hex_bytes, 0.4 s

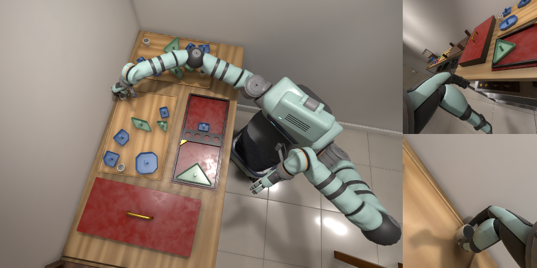R -367 939 506, 0 100 0, -100 0 -1, 15, tips 13 20 105, 13 58 106, 5 37 58. L 265 826 77, 0 100 0, 77 0 64, 81, tips 13 10 103, 18 -89 104, 3 -90 105. Base. Camera 978, 3 95 31, 100 -3 0

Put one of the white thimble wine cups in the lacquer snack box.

8017F6741800800800FDE8008008008008008008008077ED800800800800800800000800800800800800800800800800800800800
